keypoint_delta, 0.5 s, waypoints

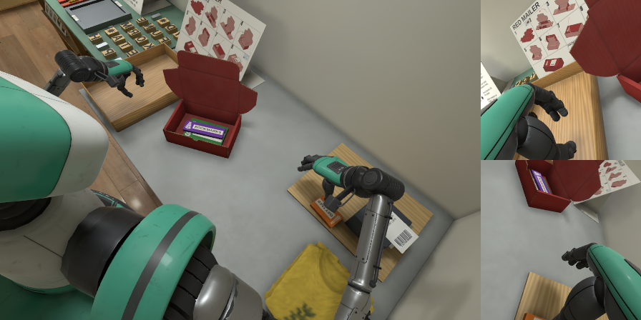R 236 619 305, 0 100 4, -48 -4 88, 96, tips 15 -15 122, 21 108 123, 4 109 124, -13 109 121, -28 106 101. L -337 601 649, 8 98 16, -45 17 -88, 37, tips 15 -21 125, 23 -73 126, 7 -73 125, -10 -40 67, -21 -39 60. Base. Camera 734, 4 85 52, 100 -4 0

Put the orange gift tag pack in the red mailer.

R558504456513498505485501487t500500500i500500500m500500500r500499500l500500500 L500500500497501496502499504t500500500i500500500m500500500r500500500l499499499 B500500500
